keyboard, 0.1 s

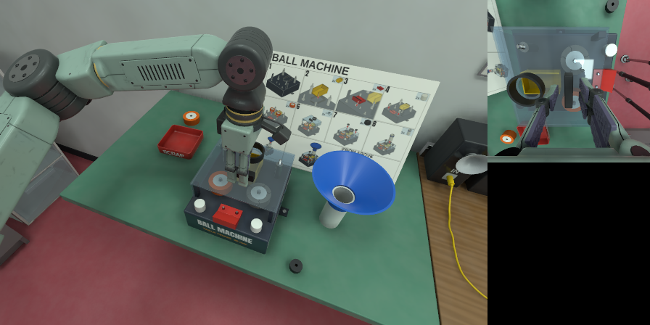R 8 409 345, 0 100 0, -35 0 -93, 36. Base. Camera 556, 2 75 67, 100 -3 0

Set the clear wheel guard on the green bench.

-
